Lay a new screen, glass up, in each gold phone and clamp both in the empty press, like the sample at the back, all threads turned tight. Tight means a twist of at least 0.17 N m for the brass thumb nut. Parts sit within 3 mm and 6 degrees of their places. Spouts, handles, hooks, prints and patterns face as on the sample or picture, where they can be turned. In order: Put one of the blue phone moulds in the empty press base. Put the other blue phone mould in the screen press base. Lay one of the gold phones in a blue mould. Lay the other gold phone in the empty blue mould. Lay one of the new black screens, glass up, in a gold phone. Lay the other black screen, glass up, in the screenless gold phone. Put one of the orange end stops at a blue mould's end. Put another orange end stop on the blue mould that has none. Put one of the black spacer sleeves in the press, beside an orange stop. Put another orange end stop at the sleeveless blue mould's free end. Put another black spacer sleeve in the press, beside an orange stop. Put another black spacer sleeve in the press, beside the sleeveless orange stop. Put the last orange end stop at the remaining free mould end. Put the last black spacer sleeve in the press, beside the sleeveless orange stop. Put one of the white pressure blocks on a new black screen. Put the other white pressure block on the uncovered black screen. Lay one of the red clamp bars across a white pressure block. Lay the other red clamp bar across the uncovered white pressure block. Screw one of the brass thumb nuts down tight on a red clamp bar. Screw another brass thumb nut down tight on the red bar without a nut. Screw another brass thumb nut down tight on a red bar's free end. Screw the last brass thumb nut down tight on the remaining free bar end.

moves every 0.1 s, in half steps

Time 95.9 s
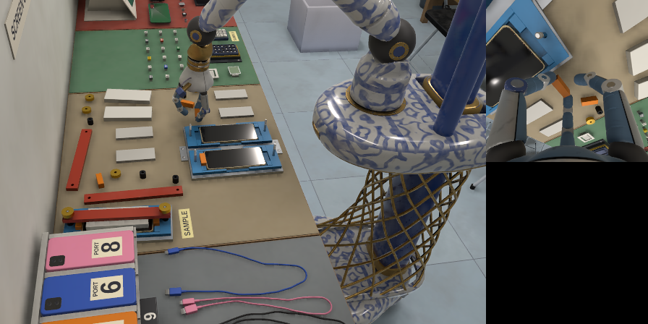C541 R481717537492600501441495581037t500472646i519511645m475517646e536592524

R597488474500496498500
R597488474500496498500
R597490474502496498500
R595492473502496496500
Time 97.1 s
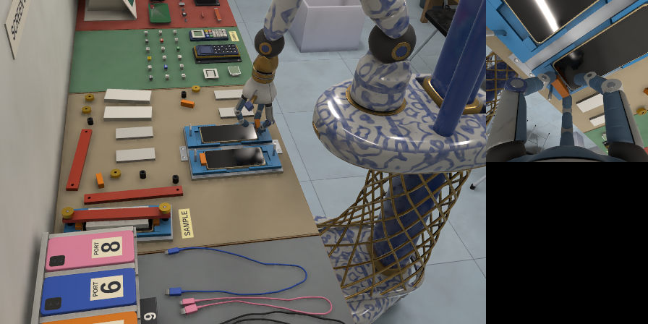C541 R521716528494600502437494577038t500472646i519511645m474516646e554577521

hold
R502508500496496500500
R504512500494492501500
R504510502
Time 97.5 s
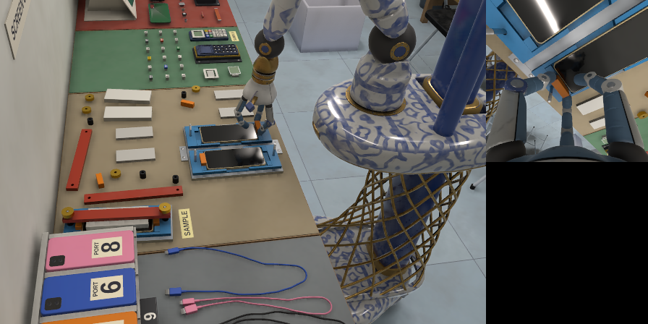C541 R521717527493600500434496575038t500472646i519511645m473515646e552578524

R502506500
R500504498
R498504500
hold
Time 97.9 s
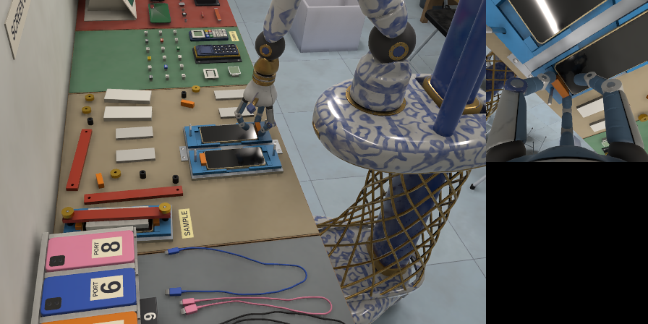C541 R521718527493600499434496575038t500472646i519511645m473515646e551578525

R498502500
R498502500
R498504500
R500504500
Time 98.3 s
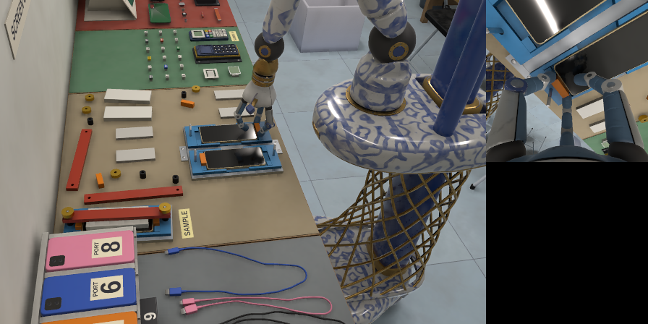C541 R521719527493600499434496575038t500472646i519511645m473515646e550579525

R500504500
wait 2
Rt500504499m504495499
Rt500501500m501498500
R500500500t500499500i501500500m499500500
